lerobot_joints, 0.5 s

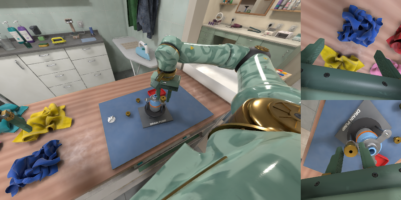R joints 96 76 -81 132 -125 118 -105, 351 -312 184, 0 0 -100, 85 53 0, 35. L joints 108 41 -95 91 134 -112 86, 525 222 206, 0 0 -100, 0 100 0, 110. Torso joints 330. Base. Head -40 46. Camera 131 -52 517, 54 -44 -72, -64 -77 0
{"right_j1.pos": 95.7, "right_j2.pos": 75.5, "right_j3.pos": -80.9, "right_j4.pos": 132.4, "right_j5.pos": -125.0, "right_j6.pos": 118.2, "right_j7.pos": -104.6, "right_grip.pos": 31, "left_j1.pos": 107.5, "left_j2.pos": 40.8, "left_j3.pos": -94.8, "left_j4.pos": 90.8, "left_j5.pos": 134.4, "left_j6.pos": -112.0, "left_j7.pos": 86.5, "left_grip.pos": 100, "t1.pos": 329.5, "forward.pos": 0.0, "left.pos": 0.0, "turn_left.pos": 0.0, "pan.pos": -39.6, "tilt.pos": 45.8}

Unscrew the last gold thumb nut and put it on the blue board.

{"right_j1.pos": 91.0, "right_j2.pos": 75.2, "right_j3.pos": -75.6, "right_j4.pos": 132.4, "right_j5.pos": -126.6, "right_j6.pos": 120.5, "right_j7.pos": -42.3, "right_grip.pos": 31, "left_j1.pos": 107.6, "left_j2.pos": 40.8, "left_j3.pos": -94.8, "left_j4.pos": 90.8, "left_j5.pos": 134.5, "left_j6.pos": -112.1, "left_j7.pos": 86.5, "left_grip.pos": 100, "t1.pos": 328.9, "forward.pos": 0.0, "left.pos": 0.0, "turn_left.pos": 0.0, "pan.pos": -39.6, "tilt.pos": 45.8}
